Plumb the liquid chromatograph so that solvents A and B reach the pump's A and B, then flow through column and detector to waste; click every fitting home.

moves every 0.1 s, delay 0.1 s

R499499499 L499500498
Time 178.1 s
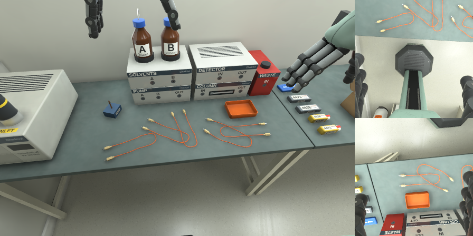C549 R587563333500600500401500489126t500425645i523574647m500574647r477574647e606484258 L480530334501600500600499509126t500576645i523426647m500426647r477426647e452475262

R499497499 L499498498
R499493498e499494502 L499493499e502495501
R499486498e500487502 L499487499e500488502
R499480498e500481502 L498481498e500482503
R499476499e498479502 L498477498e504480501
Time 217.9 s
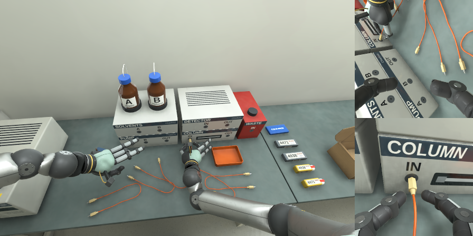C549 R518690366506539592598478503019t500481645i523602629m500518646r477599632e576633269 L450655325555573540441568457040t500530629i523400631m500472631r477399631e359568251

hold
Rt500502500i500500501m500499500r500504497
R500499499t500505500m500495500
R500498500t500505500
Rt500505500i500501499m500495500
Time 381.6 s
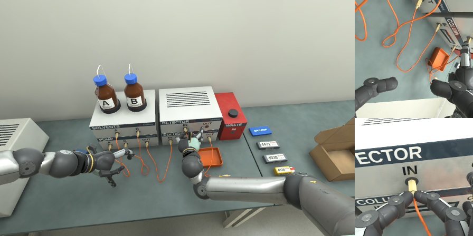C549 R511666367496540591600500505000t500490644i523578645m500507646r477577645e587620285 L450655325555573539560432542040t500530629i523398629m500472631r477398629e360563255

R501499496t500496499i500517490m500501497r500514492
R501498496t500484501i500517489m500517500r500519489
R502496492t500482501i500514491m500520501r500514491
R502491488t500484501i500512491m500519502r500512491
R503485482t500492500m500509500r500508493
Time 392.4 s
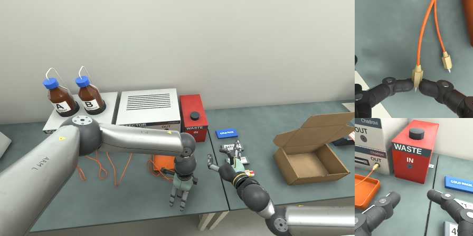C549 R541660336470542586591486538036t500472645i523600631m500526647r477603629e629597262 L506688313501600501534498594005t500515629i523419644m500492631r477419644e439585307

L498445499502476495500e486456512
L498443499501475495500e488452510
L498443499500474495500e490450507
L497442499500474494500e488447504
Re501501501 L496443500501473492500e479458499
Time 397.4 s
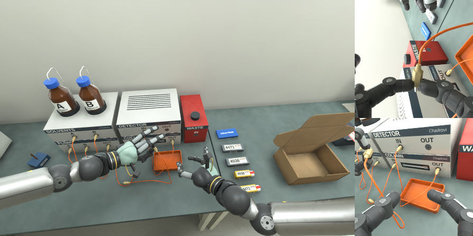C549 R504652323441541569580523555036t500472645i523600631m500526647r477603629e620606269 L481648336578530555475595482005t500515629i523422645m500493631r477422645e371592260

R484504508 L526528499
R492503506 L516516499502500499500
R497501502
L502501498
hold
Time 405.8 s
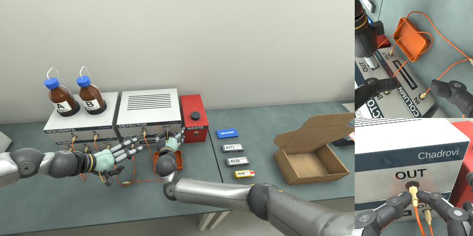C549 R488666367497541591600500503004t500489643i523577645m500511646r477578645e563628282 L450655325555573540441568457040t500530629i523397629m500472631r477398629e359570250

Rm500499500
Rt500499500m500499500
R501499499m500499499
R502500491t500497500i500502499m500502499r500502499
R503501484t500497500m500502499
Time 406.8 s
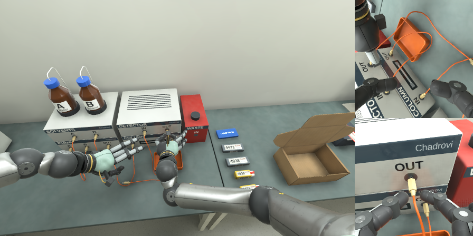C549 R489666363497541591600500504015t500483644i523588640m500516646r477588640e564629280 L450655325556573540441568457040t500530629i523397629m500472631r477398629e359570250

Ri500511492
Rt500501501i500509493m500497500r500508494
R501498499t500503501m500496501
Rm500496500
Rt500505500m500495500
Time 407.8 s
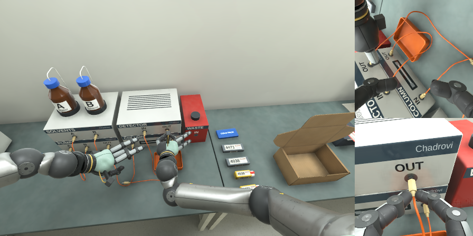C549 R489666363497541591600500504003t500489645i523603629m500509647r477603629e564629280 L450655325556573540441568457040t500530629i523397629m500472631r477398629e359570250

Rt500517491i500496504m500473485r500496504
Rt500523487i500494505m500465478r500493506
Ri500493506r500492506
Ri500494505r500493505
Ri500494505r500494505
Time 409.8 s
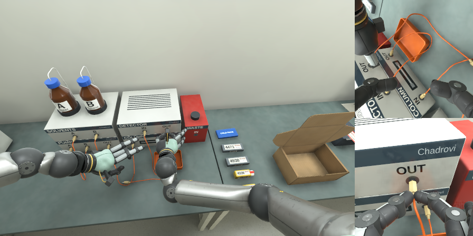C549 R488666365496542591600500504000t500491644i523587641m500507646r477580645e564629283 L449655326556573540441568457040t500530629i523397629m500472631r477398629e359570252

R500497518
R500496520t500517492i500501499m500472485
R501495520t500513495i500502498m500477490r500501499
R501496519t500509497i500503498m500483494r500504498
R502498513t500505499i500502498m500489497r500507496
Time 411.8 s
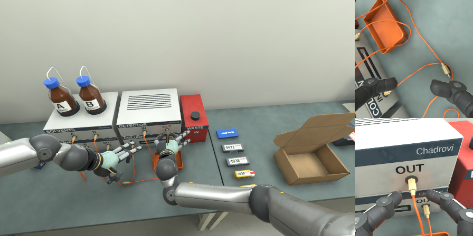C549 R489664362497541591600500504036t500473645i523599633m500526646r477602630e564629280 L445667324534591524457538418040t500530629i523397629m500472631r477398629e366573264

R504483478i500502498e500507487 L491524496482475512500
R509482475500499499500e504512476 L492525496483475513500e528509537
R516484475500498499500e513513470 L493527497485476513500e530511536
R531491478500495498500i500505495e533510466 L494528498489479511500e528514528
R543498481500492497500e552504461 L496529497492484509500
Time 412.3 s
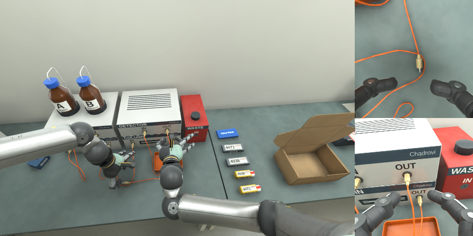C549 R494657351494542591600499507036t500472645i523597634m500526646r477602630e568633271 L440680322509599506490507401040t500530629i523397629m500472631r477398629e377578279

R553501482500490496500e568492465 L497524498495490507500
R555502483501490496500e576476480 L499515498498495504500
R555504483501489496500e579463490 L500507499
R554505483501489496500e576453492
R553504483501489496500e567447492
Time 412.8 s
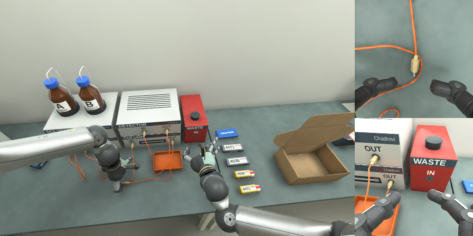C549 R522658342481543588596491525036t500472645i523598633m500526646r477602630e604625257 L438690321500600500504500400040t500530629i523397629m500472631r477398629e384583285

R549504484502490497500e555446492
R538503488502493497500
R525502492501495498500
R510501496i500502498 L499500499
hold
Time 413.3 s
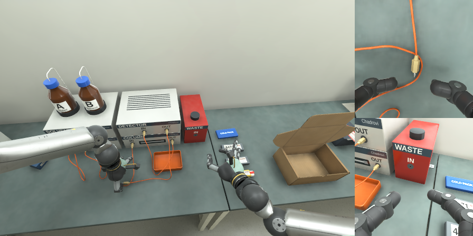C549 R542660336470542586591486538036t500472645i523598633m500526646r477602630e630601253 L437690322500600500503500400040t500530629i523397629m500472631r477398629e384584285

hold
Ri500503498
R500499499
Ri500504497
Ri500505496 L499499499
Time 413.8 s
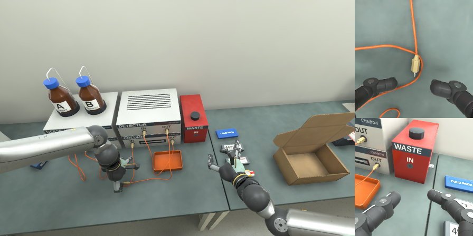C549 R542660336470542586591486538036t500472645i523599632m500526646r477602630e630601252 L437690322500600500503500400040t500530629i523397629m500472631r477398629e384584285

R499499499 L498499499
hold
hold
hold
L502507499t500496500m500504500
L503515498500501500500t500495500m500505500
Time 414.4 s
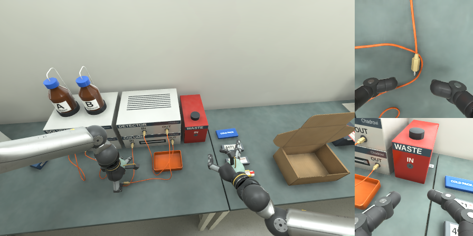C549 R542660336471542586591486538036t500472645i523603629m500526646r477602630e630601252 L437690322500600500503500400040t500530629i523397629m500472631r477398629e384583284

L503519498m500505500
L503517500500501500500t500496500m500505500
L503513500m500505500
L502509500t500498500
L501505502t500497500
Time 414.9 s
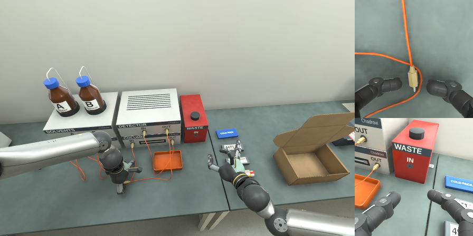C549 R542660336471542586591486538036t500472645i523603629m500526646r477602630e630601252 L439699322500600500502500400028t500524629i523397629m500479631r477398629e387588285

L500502505t500499500
L500500507t500499499i500502502m500504498r500501501
L500499508t500499500i500500501m500501500r500499500
L500499508m500501500
L500499507t500498500m500498501
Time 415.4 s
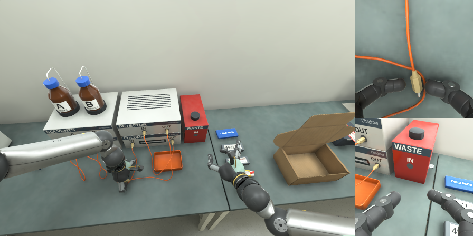C549 R542660336471542586591486538036t500472645i523603629m500526646r477602630e630601252 L439700325500600500502500400022t500522629i523397629m500483630r477398629e390589287

L500498504
L500499501i500498498
Li500498498
hold
L500498499
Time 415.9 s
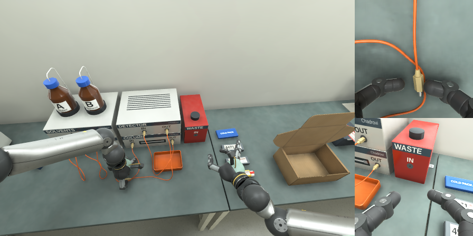C549 R542660336471542586591486538036t500472645i523603629m500526646r477602630e630601252 L439700327500600500502500400022t500521629i523399631m500481631r477397629e391589287

L499494497
L499489496
L500484495
L500481495
L499483496i500497497
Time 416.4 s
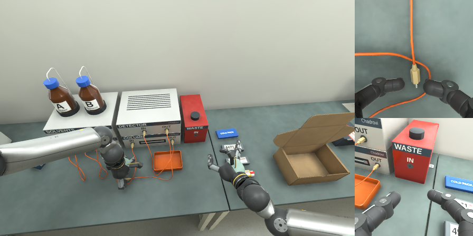C549 R542660336471542586591486538036t500472645i523603629m500526646r477602630e630601252 L439695326500600500502500400022t500521629i523399631m500481631r477397629e389587287

L500486499e498491503
L500491500
hold
hold
L499500499500493500500
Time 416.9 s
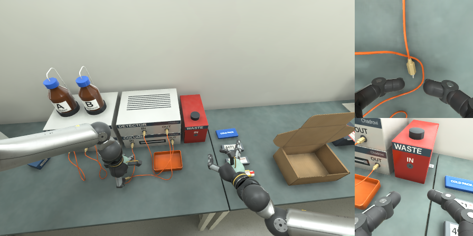C549 R542660336471542586591486538036t500472645i523603629m500526646r477602630e630601252 L439690325500600500502500400022t500521629i523400631m500481631r477397629e387584287

L497502500500487500500
L496505501500486500500
L497508500500487500500
L499511500500491500500
L499512500501496500500
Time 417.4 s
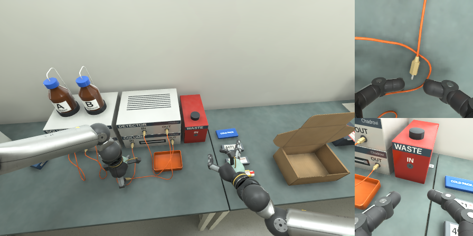C549 R542660336471542586591486538036t500472645i523603629m500526646r477602630e630601252 L438694326500600500524500403022t500521629i523400631m500481631r477397629e387587286

L499508499
L499503499500499500500
hold
hold
L501502499500505500500t500498500i500498498m500502500
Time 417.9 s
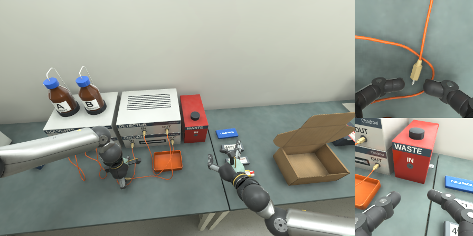C549 R542660336471542586591486538036t500472645i523603629m500526646r477602630e630601252 L437696326500600500526500403022t500521629i523400631m500481631r477397629e388588286

L501505499500508500500t500499499m500502499r500501501
L501508499500506500500t500497499i500500499m500505498r500504503
L500509499501504500500t500501500i500497497m500501500r500501500
L500507498t500499499i500498498m500503499r500501501
L500505498t500500501i500495496m500499501r500497498
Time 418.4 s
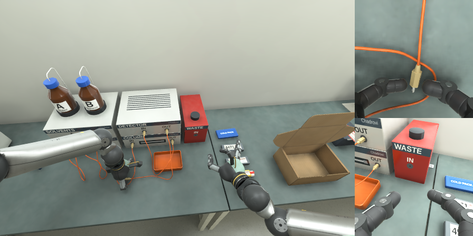C549 R542660336471542586591486538036t500472645i523603629m500526646r477602630e630601252 L438700326500600500517500401018t500519628i523402633m500484630r477400631e389589286

Li500497498
Lt500499501i500501500
Li500501500
Li500498498
Lt500498500i500497497m500501500
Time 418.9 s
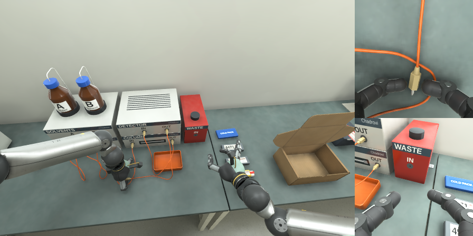C549 R542660336471542586591486538036t500472645i523603629m500526646r477602630e629601253 L438701326500600501517501401017t500519629i523400631m500484630r477397629e389590286

Lt500495500m500505500
Li500499499
hold
Lt500496500m500505500
Lt500501500i500500501m500502500
L499501500t500498499i500502502m500505498r500502501
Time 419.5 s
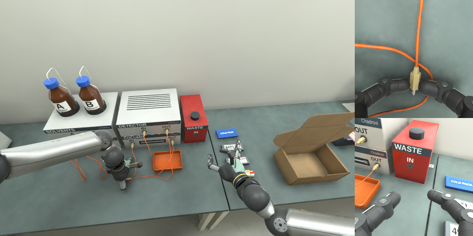C549 R542660336471542586591486538036t500472645i523603629m500526646r477602630e629601253 L438701326500600500517500401009t500514629i523397629m500488631r477397629e389590286

Lt500496498i500505505m500508496r500505505
Lt500495498i500506505m500508496r500508507
Li500506505r500508507
Lt500495497i500506505m500507496
L500501498499500500500i500506505r500508506
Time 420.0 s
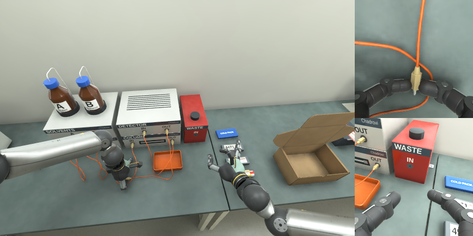C549 R542660336471542586591486538036t500472645i523603629m500526646r477602630e629601253 L438701327500600501517501401007t500515629i523402633m500490630r477403634e389590286

Li500506505r500508506
Li500508506
hold
L500499496
L500496496
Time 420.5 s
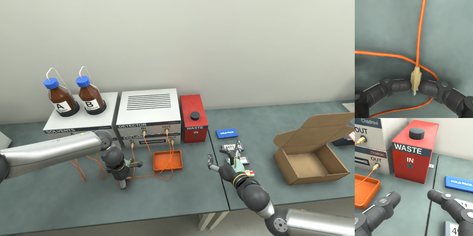C549 R542660336471542586591486538036t500472645i523603629m500526646r477602630e629601253 L438700327500600502517502401007t500514628i523405635m500490630r477405636e389590286

L499492497
L499488498e499492504
L500485499
L500484499
L499490499
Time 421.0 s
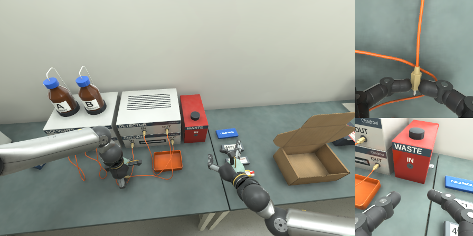C549 R542660336471542586591486538036t500472645i523603629m500526646r477602630e630601252 L438695326500600500517500401007t500514628i523410639m500490630r477412641e388587286

hold
hold
hold
L504492500501502499500
L509483501502504497500
L516472502504508495500
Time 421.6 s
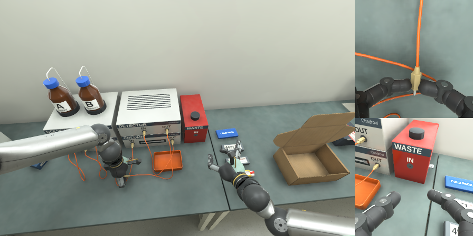C549 R542660336471542586591486538036t500472645i523603629m500526646r477602630e630601252 L438692326501600501515500401007t500514628i523410639m500490630r477412641e387585286

R498499498 L523466503507512492500
R492497496499499501500 L530467504512516487500
R483495492498497503500 L532473504516520484500e478492481
R469491486497495506500 L534479504520522483500
R457489482495493509500 L537481506523523482500
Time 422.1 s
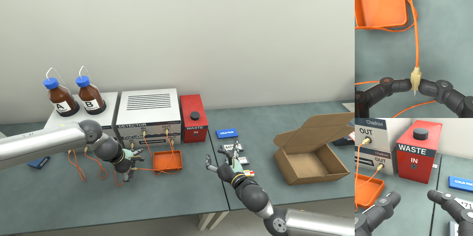C549 R536658334467542584590490541036t500472645i523603629m500526646r477602630e628603253 L454675329525595519488522403007t500514628i523410639m500490630r477412641e376580278

R451488479494492510500 L537483505526522483500
R449487479494491510500e488512508 L538484506529521484500
R450488481494491510500e486513510 L538484506530519485500
R453490485495492509500e483515510 L538484506532517486500
R461497494497495507500e482516511 L537486506532515488500
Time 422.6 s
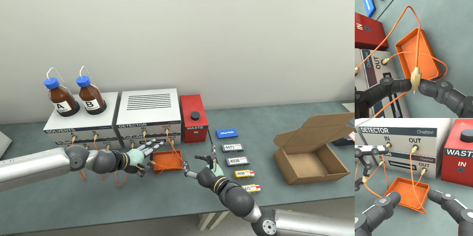C549 R509652324447543573583511554036t500472645i523603629m500526646r477602630e621611256 L476665334561566544468571437007t500514628i523410639m500490630r477412641e372588267

R471502504498497504500e483514512 L534487506531512490500
R482505508499498502500 L526490504524508492500
R491504508 L517494502516504495500
R496502504 L509496500508502497500
hold
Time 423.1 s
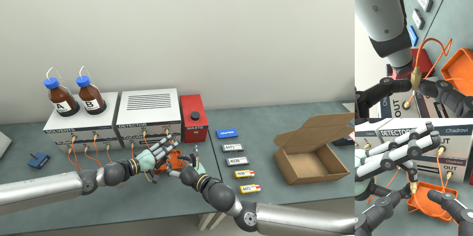C549 R498654325442542570580517557036t500472645i523603629m500526646r477602630e615616260 L490659337576537554471593478007t500514628i523410639m500490630r477412641e377597265

hold
hold
hold
hold
hold
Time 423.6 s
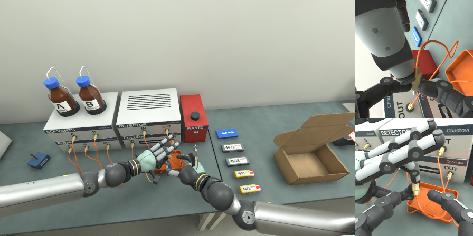C549 R497654326441542570580517557036t500472645i523603629m500526646r477602630e615616260 L490659337577534554472594480007t500514628i523410639m500490630r477412641e377597266

hold
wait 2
R498503503t500503500m500498500
R496507508501500499500t500505500m500496500
R494508510501500498500
R493507510t500505500m500496500
